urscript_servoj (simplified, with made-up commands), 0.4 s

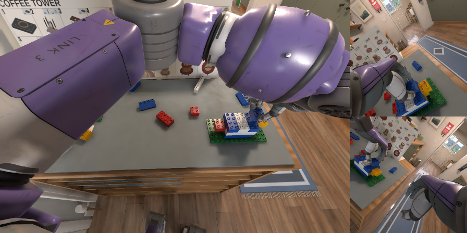R joints 120 93 -89 110 99 -59 -13, 448 -384 161, 0 0 -100, 88 48 0, 40, tips 15 19 124, 23 74 125, 6 75 125, -10 40 66. L joints 120 -9 -96 91 60 -100 116, 455 -156 114, 0 0 -100, -96 -29 0, 26, tips 15 -26 124, 24 -67 125, 6 -68 125, -10 -42 56. Torso joints 424. Base. Head 15 55. Camera 158 19 435, 55 15 -82, 26 -96 0
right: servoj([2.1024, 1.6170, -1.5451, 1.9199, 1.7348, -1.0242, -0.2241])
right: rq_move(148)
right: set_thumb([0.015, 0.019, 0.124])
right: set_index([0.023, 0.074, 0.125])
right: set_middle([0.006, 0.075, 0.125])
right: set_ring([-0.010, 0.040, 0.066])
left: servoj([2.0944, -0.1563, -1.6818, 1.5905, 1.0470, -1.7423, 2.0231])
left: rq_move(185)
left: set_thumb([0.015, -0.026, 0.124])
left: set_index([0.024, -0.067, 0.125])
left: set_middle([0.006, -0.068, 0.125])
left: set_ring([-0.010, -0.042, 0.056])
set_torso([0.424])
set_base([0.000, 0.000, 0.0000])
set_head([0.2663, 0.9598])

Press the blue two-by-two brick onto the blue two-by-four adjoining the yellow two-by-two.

right: servoj([2.1038, 1.6173, -1.5436, 1.9204, 1.7351, -1.0260, -0.2236])
right: set_thumb([0.015, 0.020, 0.124])
left: servoj([2.0197, -0.1541, -1.6673, 1.5883, 0.9744, -1.7749, 2.0216])
left: rq_move(224)
left: set_thumb([0.017, -0.045, 0.119])
left: set_index([0.023, -0.056, 0.123])
left: set_middle([0.005, -0.059, 0.122])
set_base([0.000, 0.000, -0.0001])
